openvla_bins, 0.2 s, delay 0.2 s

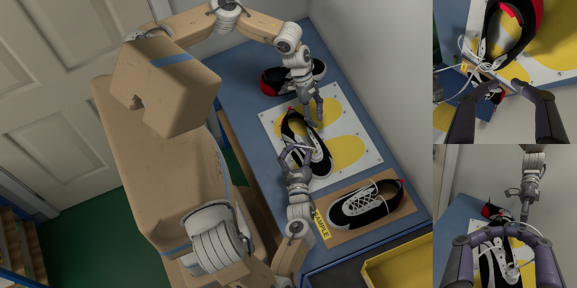R 242 -1 1637, -1 -88 48, 84 -26 -47, 0, tips 0 -8 131, 0 5 131. L 323 -77 1697, 36 79 50, 51 -62 60, 20, tips 0 19 146, 0 -18 147. Base. Camera 1660, -12 -41 -90

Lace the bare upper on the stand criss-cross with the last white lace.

128 128 128 128 128 128 0 128 128 128 128 128 128 128 128 128 128 128 128 40 128 128 128 128 128 128 128 128 128
